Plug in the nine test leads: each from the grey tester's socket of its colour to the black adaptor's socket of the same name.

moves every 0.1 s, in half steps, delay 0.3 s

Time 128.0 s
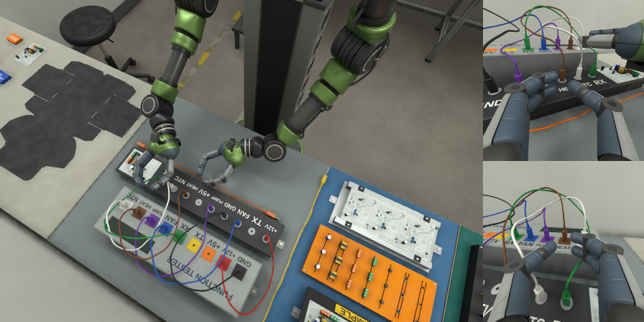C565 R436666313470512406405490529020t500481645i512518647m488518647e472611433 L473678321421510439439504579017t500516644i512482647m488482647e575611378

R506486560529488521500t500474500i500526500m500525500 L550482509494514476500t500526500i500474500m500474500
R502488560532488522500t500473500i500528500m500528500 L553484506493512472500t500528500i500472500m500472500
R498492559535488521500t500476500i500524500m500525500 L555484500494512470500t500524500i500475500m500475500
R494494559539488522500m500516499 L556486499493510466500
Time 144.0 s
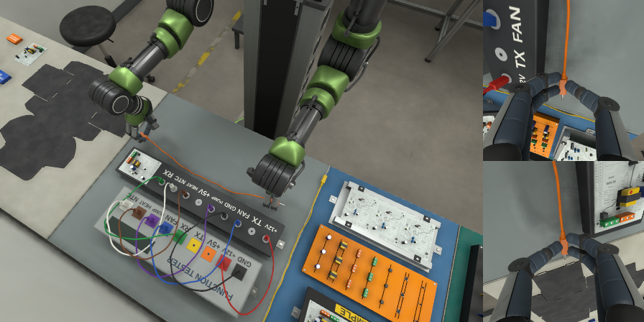C565 R417685362481597489441479422005t500490643i512512646m488512646e467612424 L524685303499597477538522590005t500510643i512488646m488489646e564612371

hold
R501500503
hold
Rt500528483i500472485m500472485
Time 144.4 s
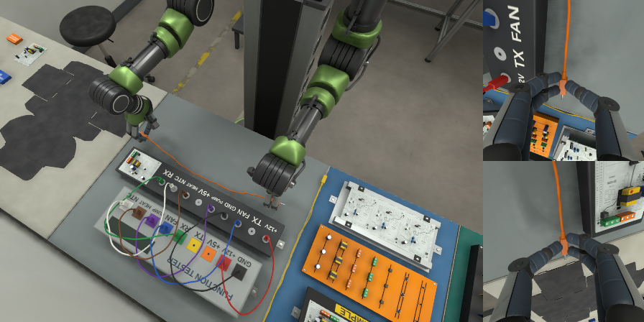C565 R417685362481597489441479422005t500490643i512512646m488512646e467612424 L525685303499597477538522590005t500510643i512488646m488489646e564612372

hold
R504492501497502501500 L502492501499498504500
R507480498492506499500 L499482502497494509500
R512464496484510498500 L497466501494490517500
R517450493475516498500 L495450502491486524500
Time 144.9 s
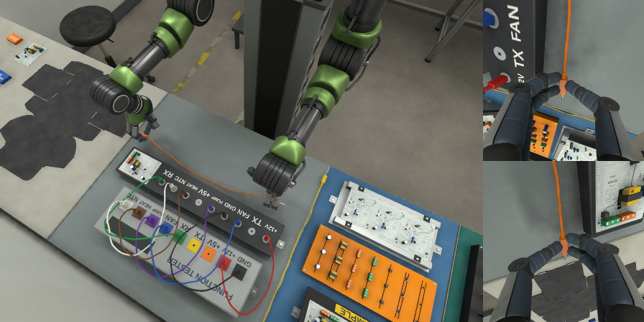C565 R418685362481597488441479422005t500490643i512512646m488512646e467612424 L525685303499597477538522590005t500510643i512488646m488489646e564612372

R524436492469520497500 L493436502491484531500
R530426487463522497500 L491426501491482537500
R533420484459524496500 L490420499490480539500
R536418481457524495500 L487418495492478542500
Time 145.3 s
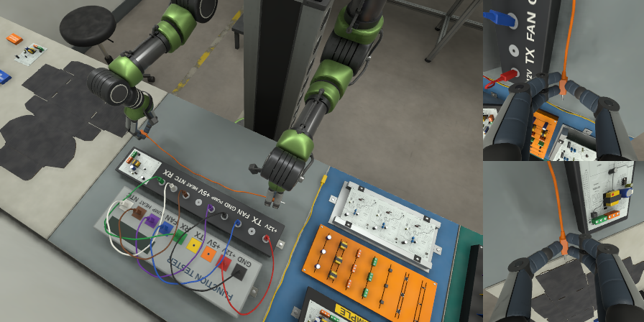C565 R420678361480596479435471430005t500490643i512512646m488512646e471612429 L524678303489596473529529591005t500510643i512488646m488489646e567611377

R540418478458524493500 L485418495492478542500
R542418477458524493500 L481420493493480542500
R545420474456524493500 L480422491493480542500
R546424472456524493500 L479424488493482542500
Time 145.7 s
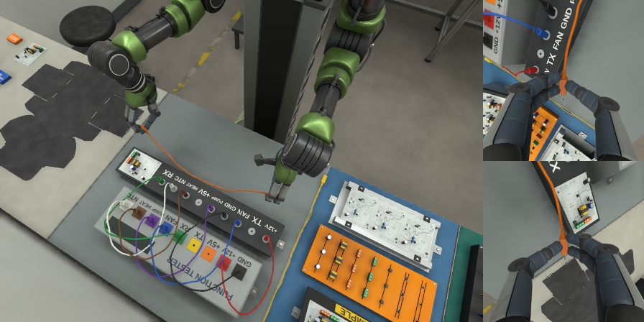C565 R426665357478589460426458447005t500490643i512512646m488512646e478610438 L521665302472590466510538592005t500510643i512488646m488489646e569610384

R549426469457526491500 L476426485493482542500
R550430467457524491500 L474428484493482544500
R551434463457524489500 L471434481495482545500
R552438461457524489500 L468438478495482545500
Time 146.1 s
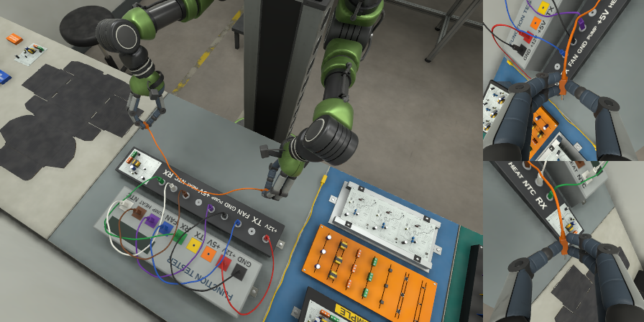C565 R433652352475578443418451470005t500490643i512512646m488512646e484606447 L517652300455579459490541590005t500510643i512488646m488489646e568609389

R553444457458524487500t500528484i500472484m500471484 L466444475495482545500
R554450456459522485500 L465450473495484545500
R553458453459520485500 L464456470495484545500
R548466454460518486500 L464464470495484543500
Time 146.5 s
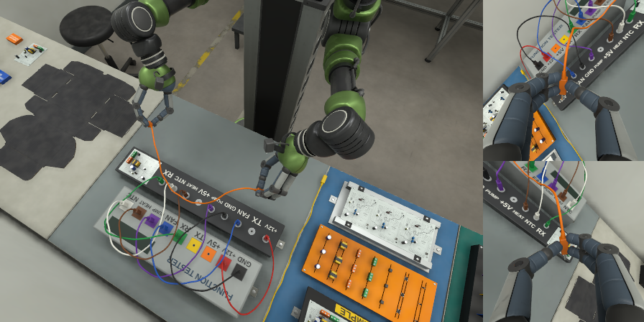C565 R441641345470565430413452494005t500490643i512512646m488512646e486602457 L511641296442565451471539587005t500510643i512488646m488489646e567609392

R548476454464516487500 L465472468496486541500
R546484453466516488500 L465480468495486537500
R545492452468516489500 L465486466495488537500
R542498453468514489500 L465494466496488535500
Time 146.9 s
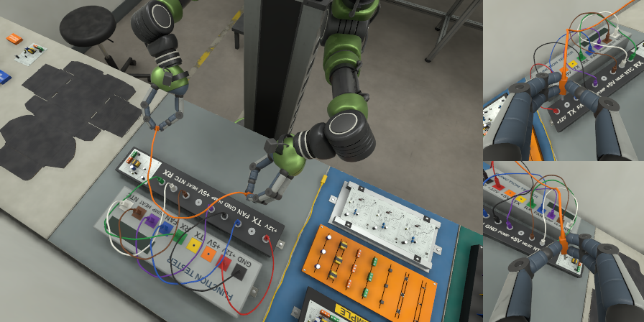C565 R449635337466551421409460513005t500490643i512512646m488512646e479600465 L505635291433548444454532583005t500510643i512488646m488489646e566609392

R540506453468514489500 L463500466497488533500
R541512451468512489500 L463506466497488531500
R541520451470512489500 L462514463497490531500
R541530451471512492500 L462520463498490529500
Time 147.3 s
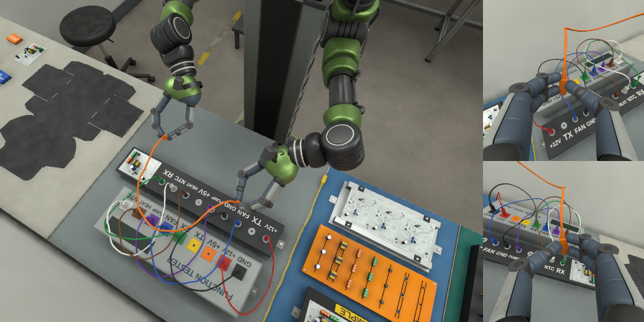C565 R456634329461539416409469528005t500490643i512512646m488512646e468600466 L499633285428533439443523579005t500510643i512488646m488489646e566609390

R540540448471512492500 L463528461499490527500
R538550448471510492500 L463536461498490525500
R538554452473506493500 L464542464499490521500t500471483i500528485m500528485
R531556460477506494500 L469544468498492516500
